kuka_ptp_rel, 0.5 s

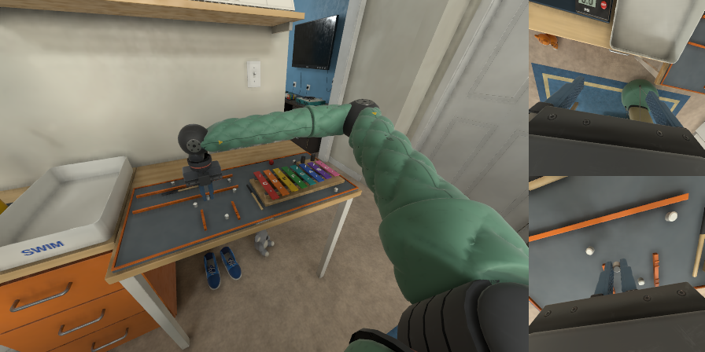R joints 99 36 -96 118 -85 86 -99, 649 -43 822, 1 0 -100, 0 -100 0, 13. L joints 154 72 -131 114 114 -103 37, 590 485 1071, 0 0 -100, 0 -100 0, 110. Torso joints 448. Base. Head -24 34. Camera 141 -32 1226, 76 -34 -56, -40 -92 1

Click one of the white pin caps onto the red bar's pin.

R: PTP_REL {A1 1.73, A2 11.40, A3 -0.46, A4 -0.95, A5 1.04, A6 1.77, A7 -12.33}
R: GRIP(0.0)
L: PTP_REL {A1 0.08, A2 0.01, A3 0.04, A4 -0.24, A5 0.08, A6 -0.16, A7 -0.19}
SET_torso({t1 -2.5})
